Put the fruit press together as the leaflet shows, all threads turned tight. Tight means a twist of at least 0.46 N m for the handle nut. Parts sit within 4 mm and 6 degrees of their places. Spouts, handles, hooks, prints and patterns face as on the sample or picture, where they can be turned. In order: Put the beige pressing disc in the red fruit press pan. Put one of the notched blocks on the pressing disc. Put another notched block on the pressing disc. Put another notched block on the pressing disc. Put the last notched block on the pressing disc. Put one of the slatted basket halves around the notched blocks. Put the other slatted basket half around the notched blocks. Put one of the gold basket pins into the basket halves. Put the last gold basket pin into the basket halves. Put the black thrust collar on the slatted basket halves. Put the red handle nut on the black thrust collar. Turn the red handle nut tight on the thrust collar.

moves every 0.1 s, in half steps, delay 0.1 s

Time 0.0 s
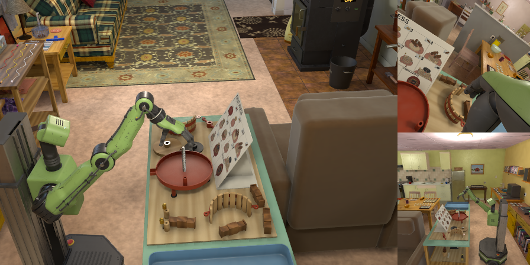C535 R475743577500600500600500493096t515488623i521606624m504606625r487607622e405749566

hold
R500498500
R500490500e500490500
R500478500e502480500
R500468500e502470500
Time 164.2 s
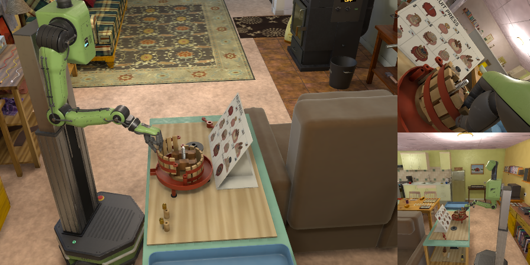C535 R452777613525592470597474503000t515538624i516557625m507545563r490543555e345743638

R499534501499500499500
R499532501
R499520501500500500500
hold
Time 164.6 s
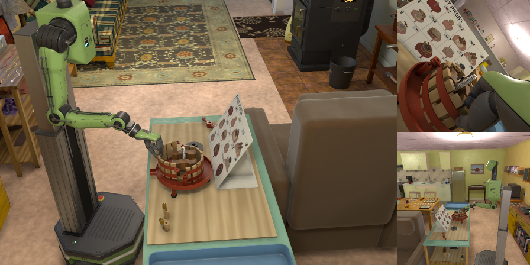C535 R452784613526592470597474503000t515538624i516557625m507545563r490543555e345743638

hold
hold
hold
R500498500
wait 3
R500498500
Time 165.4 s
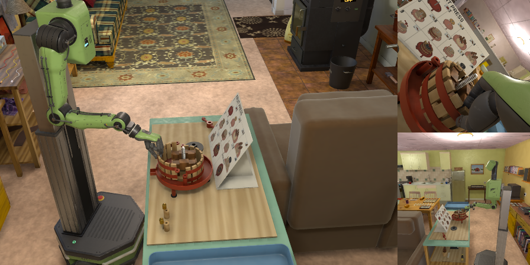C535 R452784612525592470597474503000t515538624i516557625m507545563r490543555e345743638

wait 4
R501504504497498503500
R503508506496494507500
R503512506496496507500
R503514503498498504500
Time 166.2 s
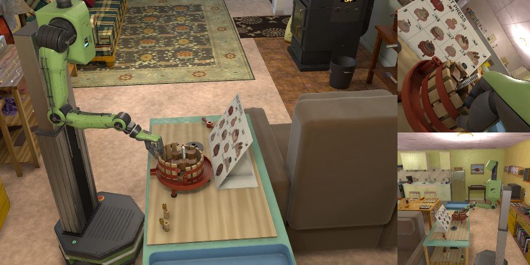C535 R452785613523592469597477506000t515538624i516557625m507545563r490543555e346743639

R500516500
R499516501
R499510501
hold
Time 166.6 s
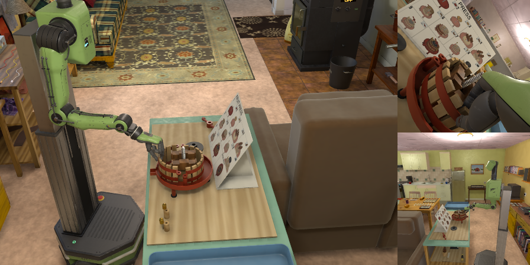C535 R453788613522592469597479506000t515538624i516557625m507545563r490543555e347743639

hold
hold
hold
Rt506529486i506470483
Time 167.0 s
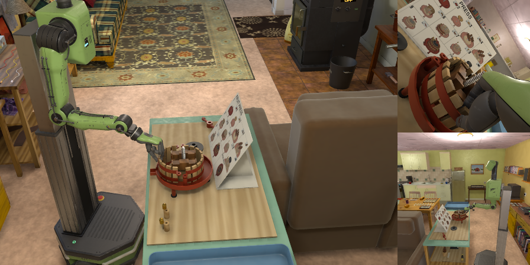C535 R453789613522592469597479506000t515538624i516557625m507545563r490543555e347743639

hold
hold
hold
hold
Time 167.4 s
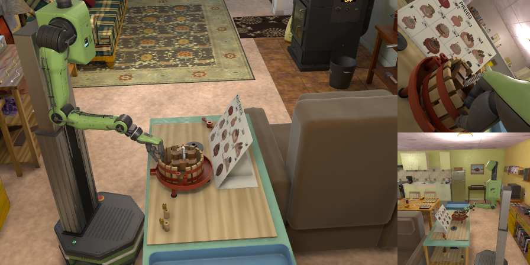C535 R453789613522592469597479506000t515538624i516556625m507545563r490543555e347743639

R500500500
R501502499499500501500
hold
hold
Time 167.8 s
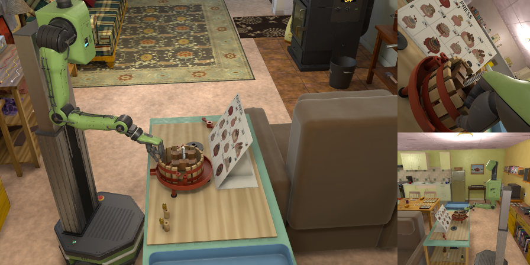C535 R453789613522592469598479507000t515538624i516556625m507545563r490543555e347743639

hold
hold
R499498501500500500500
hold
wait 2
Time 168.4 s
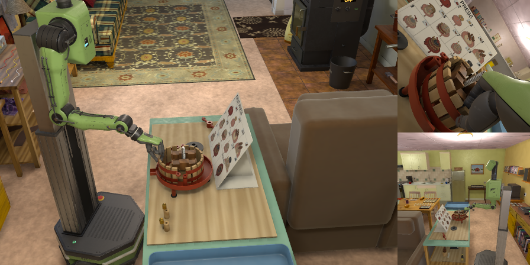C535 R453789613521592469598480507000t515538624i516556625m507545563r490543555e347743639

hold
R510500502
R520500501
R525498501
R523498501
R523500501500500500500
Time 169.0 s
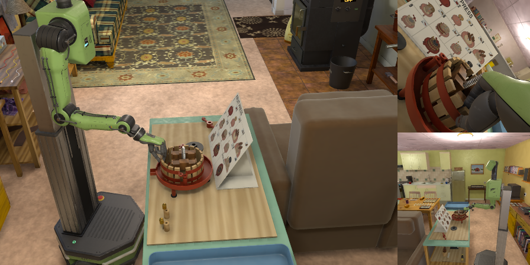C535 R456789613522593469598479507000t515538624i516556625m507545563r490543555e351743639

R521500502
R514498501
R504498502500500500500
hold
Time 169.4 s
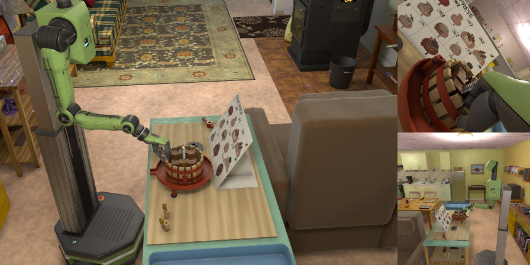C535 R460789613522593469598480507000t515538624i516556625m507545563r490543555e355743639

hold
hold
hold
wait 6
R501500499501500507500
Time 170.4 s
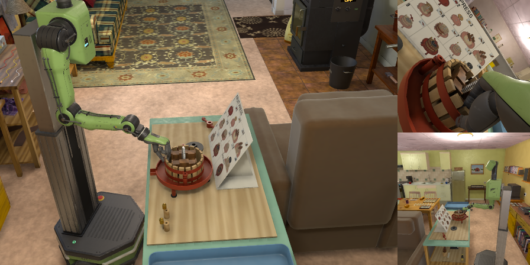C535 R460789613521593469598480507000t515538624i516556625m507545563r490543555e355743639

R501502499501500513500
R501502499502500517500
R500500500504500516500
R500500500
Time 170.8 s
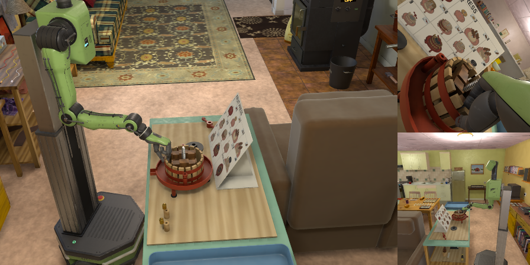C535 R460790613512595471599490507000t516537624i516556624m507545563r490543555e359743638

R500500500501500504500
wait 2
R500502500t504523490i504478489
Rt501508497i501492497
Rt500499500i500501500
